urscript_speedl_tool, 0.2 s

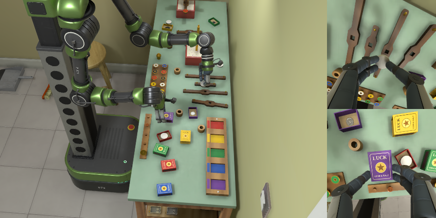R -5 1422 1125, 17 98 -2, -10 0 -100, 43, tips 0 -31 145, 12 30 146, -12 30 146. L 212 1414 1350, -4 100 3, 21 4 -98, 15, tips 0 18 145, 12 -14 147, -12 -14 147. Base. Camera 2259, 0 77 63, 100 0 0

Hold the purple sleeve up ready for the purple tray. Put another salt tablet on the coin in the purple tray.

speedl(in_tool([0.000, 0.000, 0.000, 0.00, 0.00, 0.00]), a=5) # right
rq_move(197) # right
set_thumb([0.000, 0.000, 0.000]) # right
set_index([0.000, 0.000, 0.000]) # right
set_middle([0.000, 0.000, 0.000]) # right
speedl(in_tool([-0.150, 0.245, 0.034, -0.04, 0.08, 0.35]), a=5) # left
rq_move(255) # left
set_thumb([0.000, 0.000, 0.000]) # left
set_index([0.000, 0.000, 0.000]) # left
set_middle([0.000, 0.000, 0.000]) # left
set_base([0.000, 0.000, 0.00])
